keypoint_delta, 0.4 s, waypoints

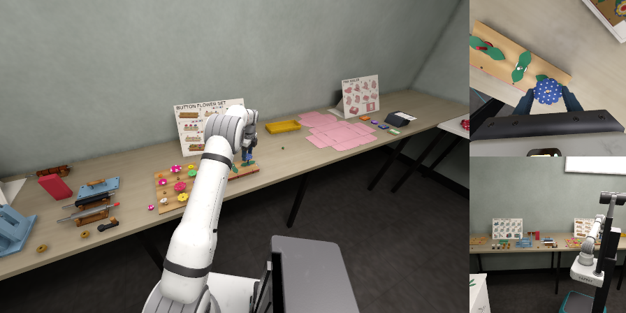R 66 597 741, -1 100 -1, 51 1 86, 56. Base. Head -82 39. Camera 684, 0 63 78, 100 0 0

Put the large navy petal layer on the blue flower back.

R506516503504501506499500498
